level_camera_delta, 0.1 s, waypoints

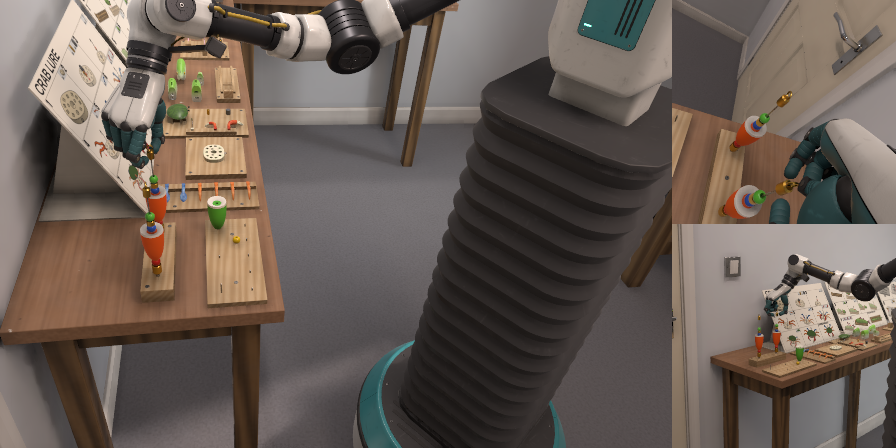R -249 509 762, 0 100 1, -19 1 -98, 10, tips 17 29 106, 18 65 107, 7 43 74, -10 40 66, -21 39 59. Base. Camera 691, 6 62 78, 100 -10 0

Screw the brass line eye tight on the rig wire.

R499499499500467500501t500500500i500499500m500500500r500501500l501500500 B500500500
